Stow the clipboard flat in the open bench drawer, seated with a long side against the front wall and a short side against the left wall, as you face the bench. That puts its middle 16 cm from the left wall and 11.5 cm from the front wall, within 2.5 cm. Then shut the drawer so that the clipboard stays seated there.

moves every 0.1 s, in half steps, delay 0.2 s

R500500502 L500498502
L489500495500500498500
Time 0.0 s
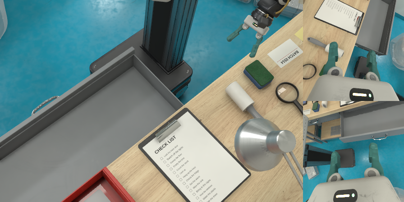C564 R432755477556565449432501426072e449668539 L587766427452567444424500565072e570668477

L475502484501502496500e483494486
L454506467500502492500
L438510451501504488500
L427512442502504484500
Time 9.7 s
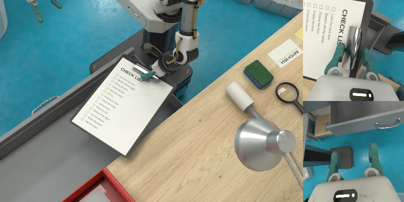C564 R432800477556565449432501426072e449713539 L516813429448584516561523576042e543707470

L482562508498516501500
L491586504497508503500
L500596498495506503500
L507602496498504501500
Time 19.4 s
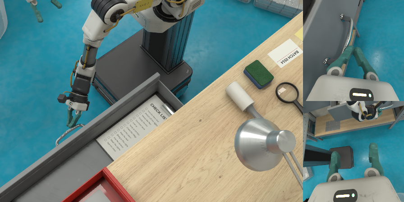C564 R431800478557565449432501426072e449713539 L453853388477554419435553554000e486752451

L588494404492474508500
L588494405492476508500
L580494412
L572496420495494503500
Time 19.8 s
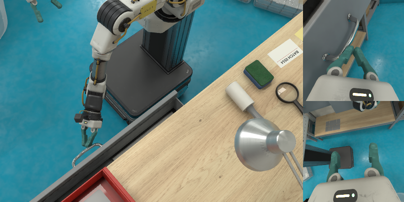C564 R431800478556565449432501426072e449713539 L469853370488549414424551540000e491756443

L563496433
R502498500 L554496443
L543496457e530508476
L534496467
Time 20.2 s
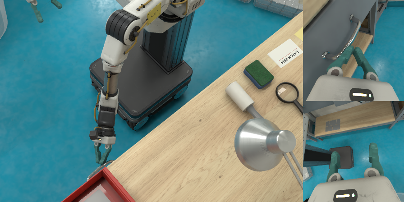C564 R431800477556565449432501426072e449713539 L482853355489547413422551537000e498759437

L524496477
L519496482
L513498487
L510498492
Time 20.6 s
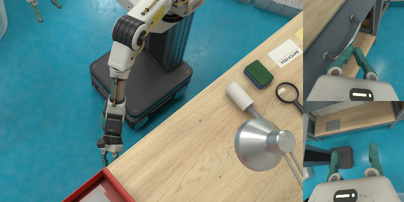C564 R432800477556565449432501426072e449713539 L486852350489547412422551537000e502760434

L505498495
hold
hold
hold
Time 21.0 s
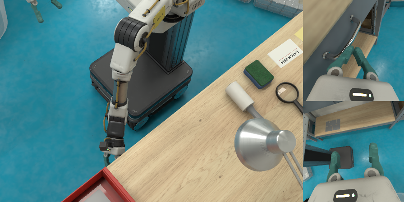C564 R432800477556565449432501426072e449713539 L487853349489547412422551537000e502761433

hold
hold
L501496504
hold
L500496502
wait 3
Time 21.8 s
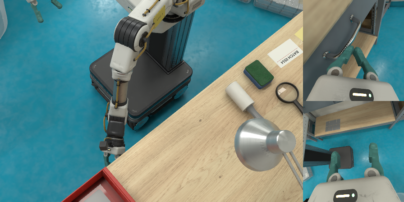C564 R432800477556565449432501426072e449713539 L487852349489547412422551537000e502760433

L490496518
L477494536502500500540
L468484558508502502540
L467474572516502504540
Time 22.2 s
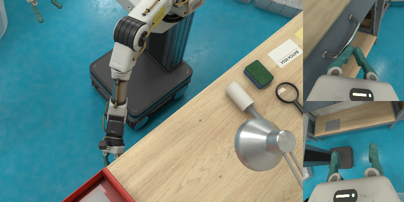C564 R432800477556565449432501426072e449713539 L485852352489547413422551537000e501759435

L469468579521504505540
L474466576521504505540
L482472561518504504540
L486478544514502503533
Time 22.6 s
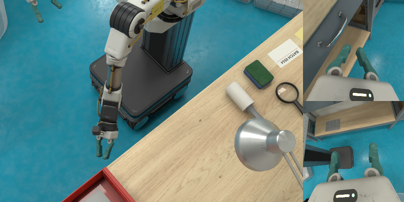C564 R432800477557565449432501426072e449713539 L479847366486557419422543545039e499746440

L493490523
hold
hold
L501498502
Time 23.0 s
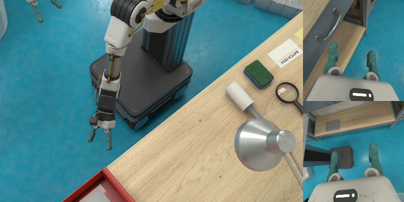C564 R432800477557565449432501426072e449713539 L477844372484562423421539548072e500741443

hold
hold
hold
hold
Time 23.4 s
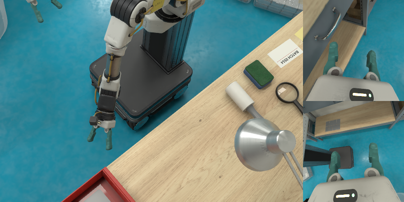C564 R432800477556565449432501426072e449713539 L477844372484562423421539548072e500741443

hold
hold
hold
hold
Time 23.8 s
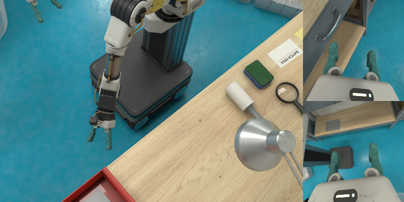C564 R432800477556565449432501426072e449713539 L477844372484562423421539548072e500741443

done
